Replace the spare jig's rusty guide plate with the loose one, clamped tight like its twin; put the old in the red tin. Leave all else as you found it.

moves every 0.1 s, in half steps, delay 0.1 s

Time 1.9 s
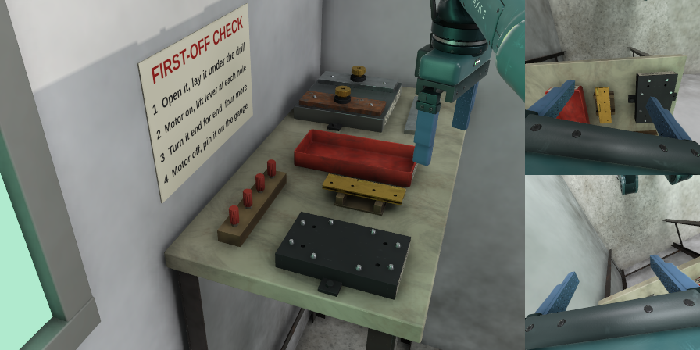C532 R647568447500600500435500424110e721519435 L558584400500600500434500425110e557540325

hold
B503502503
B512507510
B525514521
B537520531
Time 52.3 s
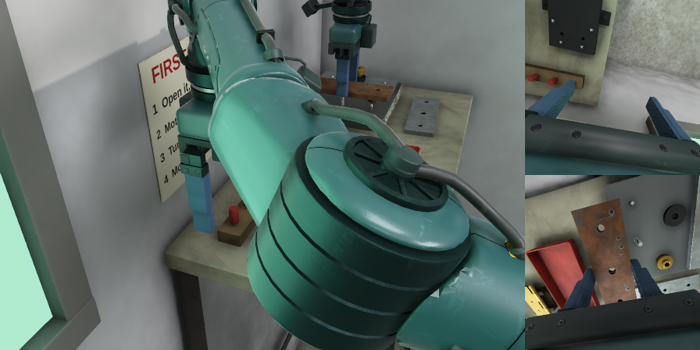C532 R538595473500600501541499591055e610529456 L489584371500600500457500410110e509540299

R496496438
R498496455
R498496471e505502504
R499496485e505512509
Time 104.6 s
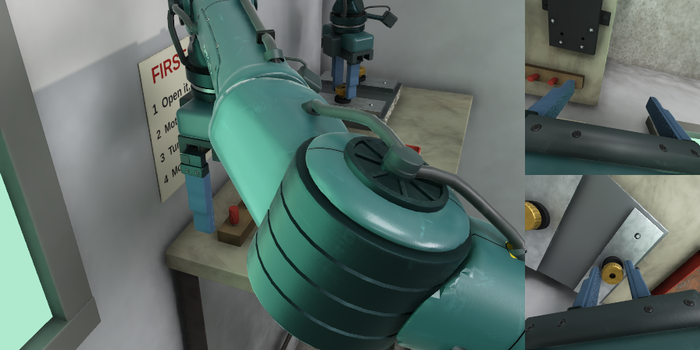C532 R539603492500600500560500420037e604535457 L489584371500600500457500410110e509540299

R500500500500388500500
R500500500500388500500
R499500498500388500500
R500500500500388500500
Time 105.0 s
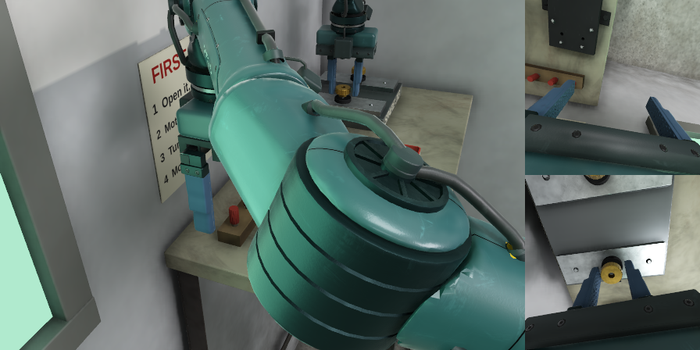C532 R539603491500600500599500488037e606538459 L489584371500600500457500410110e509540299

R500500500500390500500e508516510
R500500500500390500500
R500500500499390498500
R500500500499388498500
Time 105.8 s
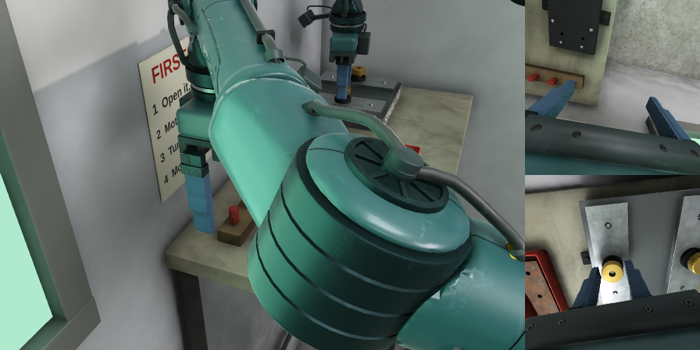C532 R539603491500600500508500600037e608543462 L489584371500600500457500410110e509540299

R500500500500388500500
R500500500500388500500
R500500500499388498500
R500500500499388498500
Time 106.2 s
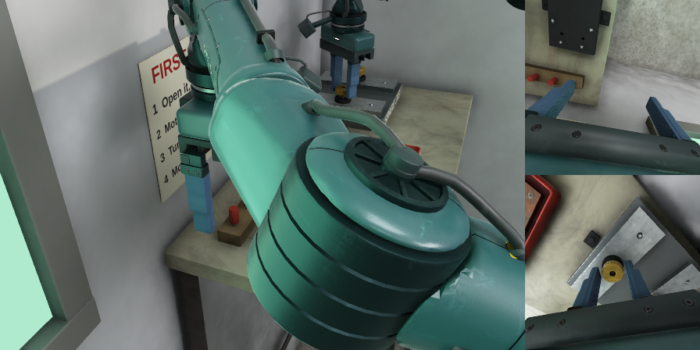C532 R539603492500600500435500576037e608544462 L489584371500600500457500410110e509540299

R500500500500388500500
R500500500500388500500
R500500500500388500500e496492497
R500500500500388500500
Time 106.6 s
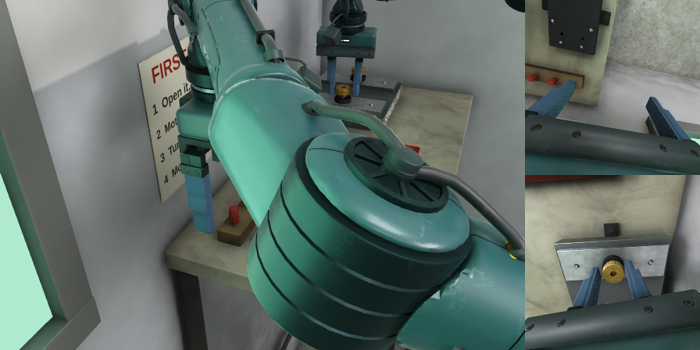C532 R539603492500600500400500505037e608544462 L489584371500600500457500410110e509540299

R500498500500388500500
R500500500499388498500
R500500500499416498500
R500500500500460500500
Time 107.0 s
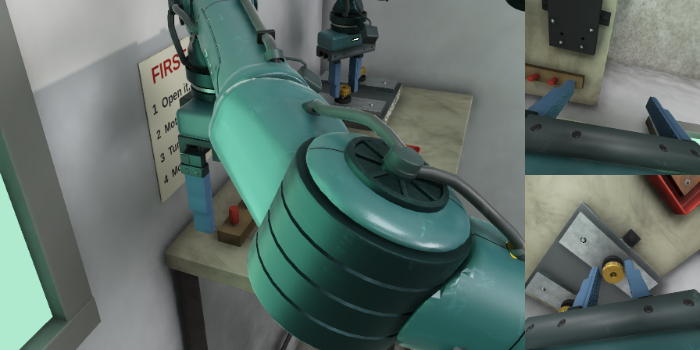C532 R539603492500600500426500433037e608544462 L489584371500600500457500410110e509540299

hold
hold
R500500500500502500463
hold
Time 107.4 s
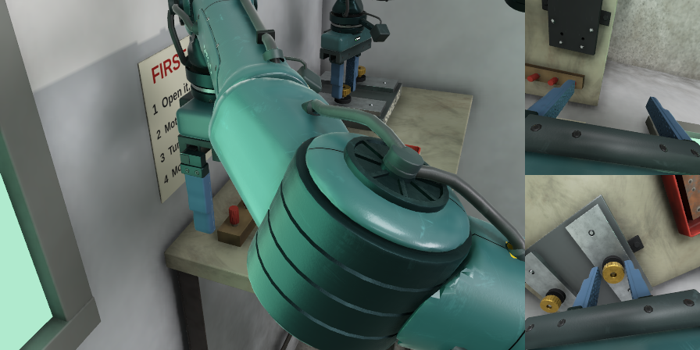C532 R539603492500600500433500426037e608544462 L489584371500600500457500410110e509540299

R500500500500500500500
hold
hold
hold
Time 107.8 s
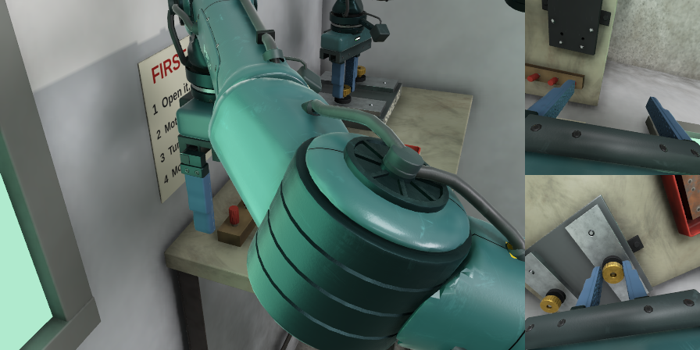C532 R539603491500600500433500426029e608544462 L489584371500600500457500410110e509540299

hold
R501500502500528500500
R501500502500572500500e500500500
R501500502500602500500
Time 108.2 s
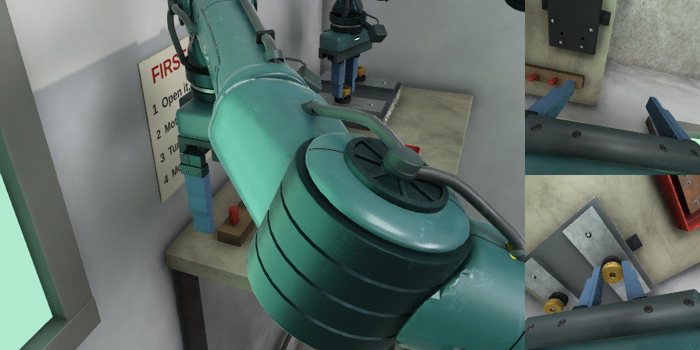C532 R538603491500600500418500443029e608544462 L489584371500600500457500410110e509540299

R501500502500612500500
R501500502500612500500
R501500502500612500500
R503500501500614500500e498492496
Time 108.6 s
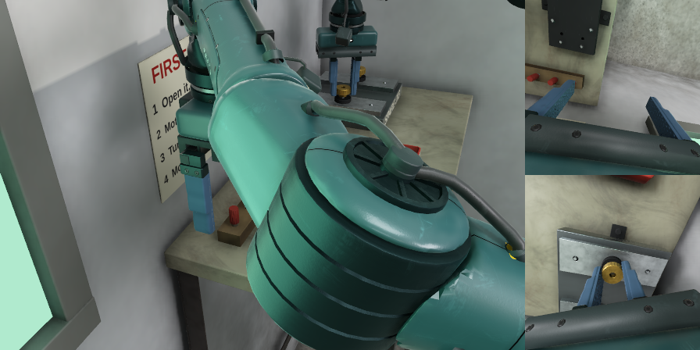C532 R538603491500600500402500519029e607542461 L489584371500600500457500410110e509540299

R504500503500614500500
R504500503500614500500
R504500503502612499500
R504500503502612499500e498492496
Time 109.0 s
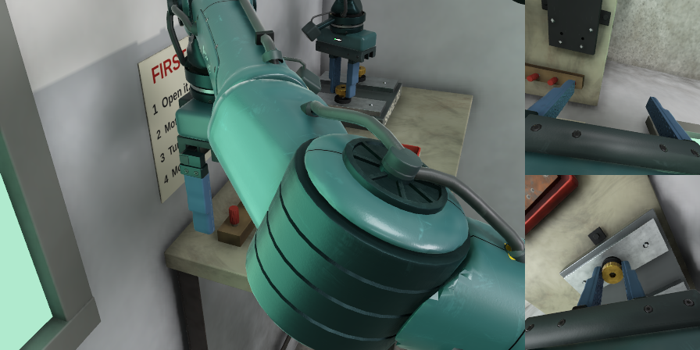C532 R538603491500600500446500584029e606540460 L489584371500600500457500410110e509540299

R504500503500612500500
R505500502502614499500
R504500500502614499500
R504500500500612500500
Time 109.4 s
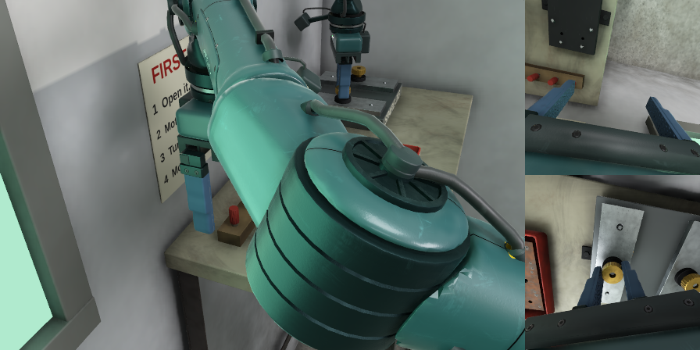C532 R538603492499600500523500597029e605538459 L489584371500600500457500410110e509540299

R504500500502612499500
R504500500502612499500
R504500500500612500500
R504500500499614498500e493490492
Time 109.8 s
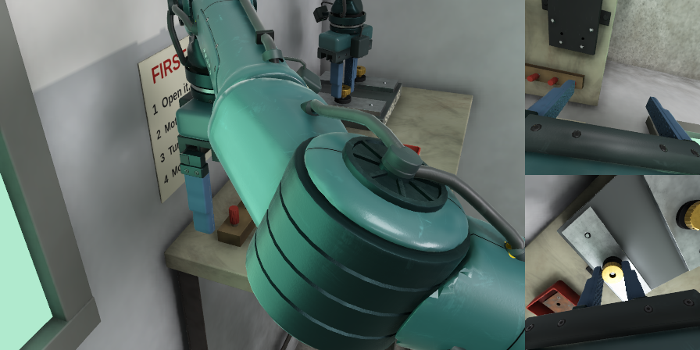C532 R538603492499600500586501551029e604534457 L489584371500600500457500410110e509540299

R504500500500614500500e498496496
R504500498500612500500e500500500
R504500498500612500500
R504500498500612500500e499500503
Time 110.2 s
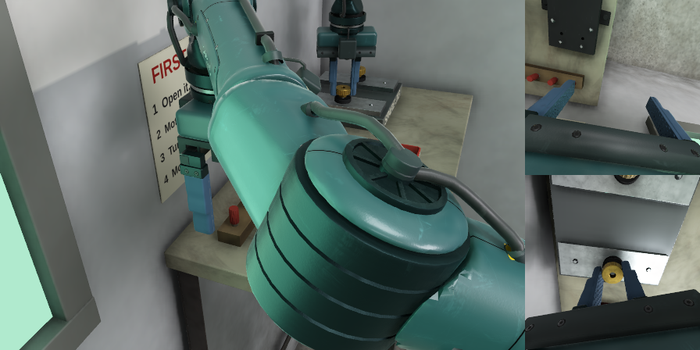C532 R538603492500600500597500474029e603534456 L489584371500600500457500410110e509540300

R502500499500614500500
R502500499500612500500e504502503
R502500499500612500500
R502500499500612500500
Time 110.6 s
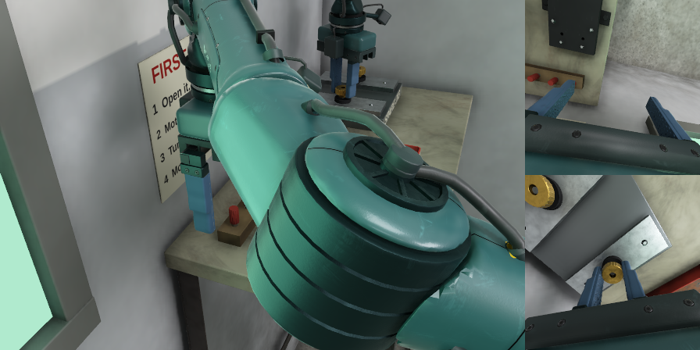C532 R538603492500600500548500412029e603533456 L489584371500600500457500410110e509540299

R502500499500612500500
R501500502500584500500
R501500502500540500500e501498497
hold
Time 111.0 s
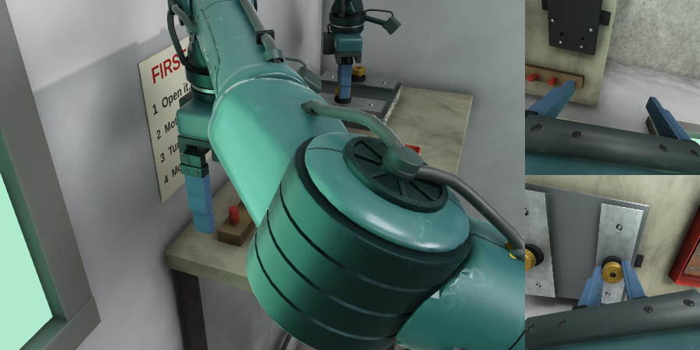C532 R538603491500600500492500400029e601531454 L489584371500600500457500410110e509540299

hold
R501500502500500500510
R501500502500500500508
hold
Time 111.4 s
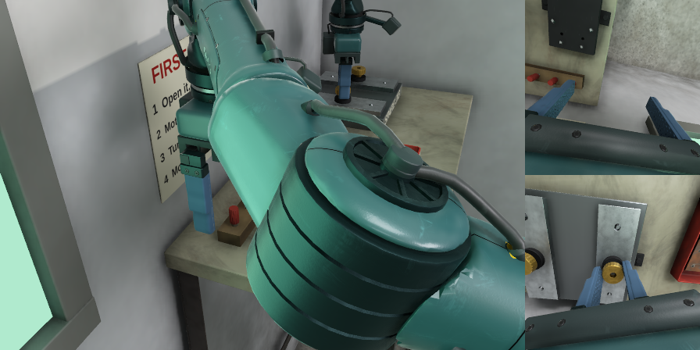C532 R539603492500600500491500400037e602532454 L489584371500600500457500410110e509540299

hold
hold
R499500498500472500500
R499500498500428500500
R500500500500398500500
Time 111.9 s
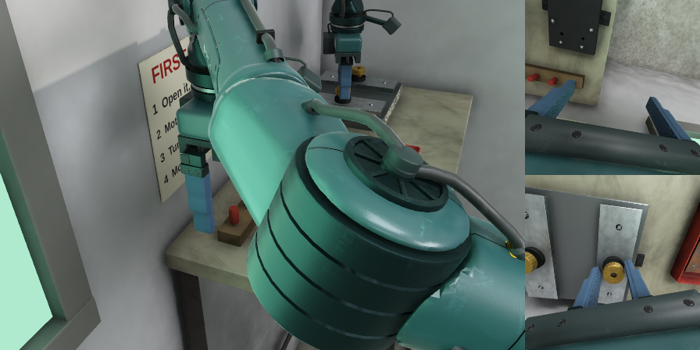C532 R539603491500600500505500400037e602532455 L489584371500600500457500410110e509540299

R500500500500390500500
R500500500500390500500
R500502500500388500500e512518514
R500502500500388500500
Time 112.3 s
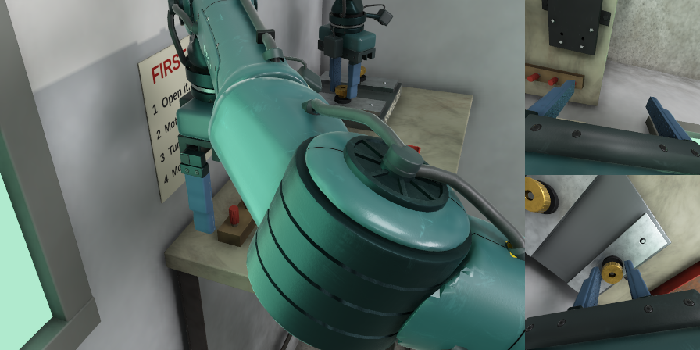C532 R539603491500600500575500433037e604535457 L489584371500600500457500410110e509540299

R500500500500390500500
R500498500500390500500
R500500500500388500500
R500502500500388500500e508516510
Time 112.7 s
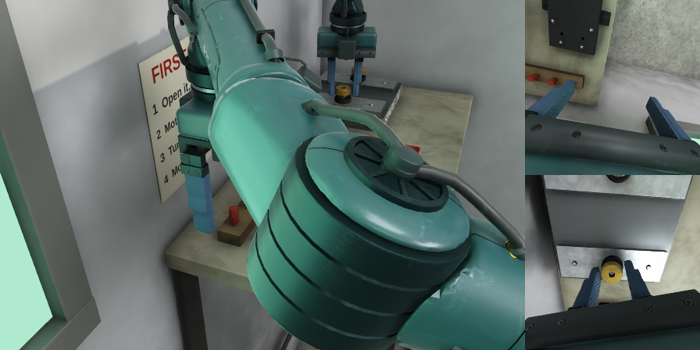C532 R539603492500600500600500507037e606538459 L489584371500600500457500410110e509540299

R500500500500388500500
R500500500500390500500
R500500500500388500500
R500500500501388497500
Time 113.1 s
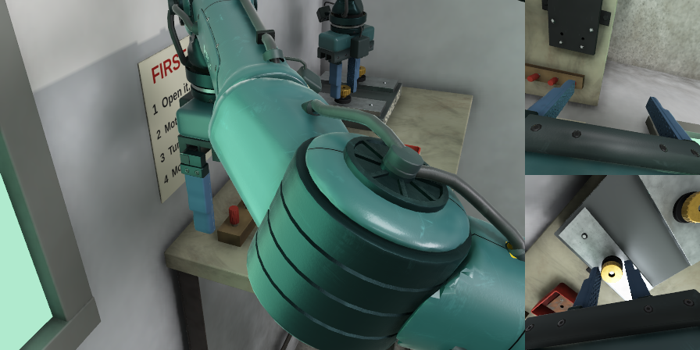C532 R539603492499600500565500576037e607540460 L489584371500600500457500410110e509540299

R500500500500388500500e504514507
R500500500500388500500
R500500500500390500500
R500500500500388500500
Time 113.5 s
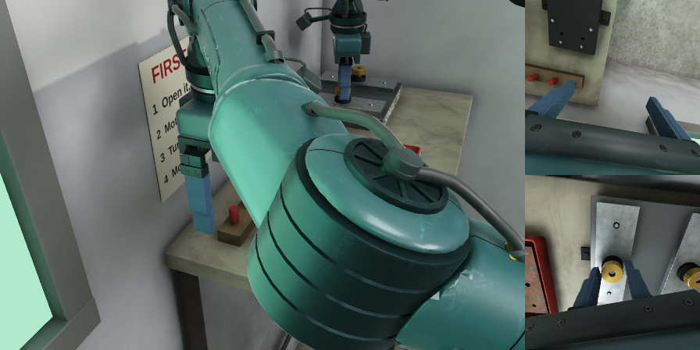C532 R539603492500600500490500599037e608542461 L489584371500600500457500410110e509540300

R500500500499388498500e503514505
R500500500499390498500
R500500500500390500500
R500500500500388500500e500498500
